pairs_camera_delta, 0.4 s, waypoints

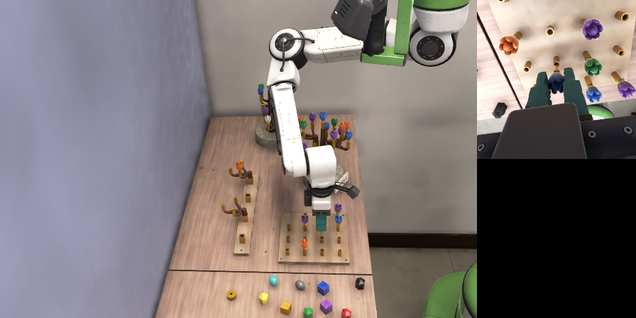R 235 183 1484, 10 79 60, 11 -61 79, 20. Base. Camera 1149, -10 -79 -60

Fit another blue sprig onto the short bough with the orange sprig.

position x=-65 y=-47 z=-11 rotation rx=+0.0 ry=-0.3 rz=+0.3 grip=-20 | base forward=+0 left=+0 turn_left=+0.0
